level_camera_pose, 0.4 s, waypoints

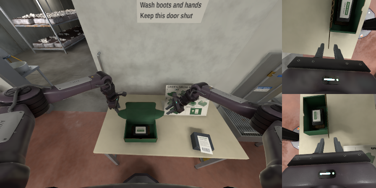R 206 607 422, -57 82 1, 1 0 100, 32. L -173 585 424, 13 99 0, 0 0 -100, 32. Base. Head 0 45. Camera 819, 0 71 71, 100 0 0
R552652356443582501501500600032 L457646356513599500500500400032 B500500500 E500500

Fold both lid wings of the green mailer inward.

R545661355443582500501500600027 L458655356513599500500500400027
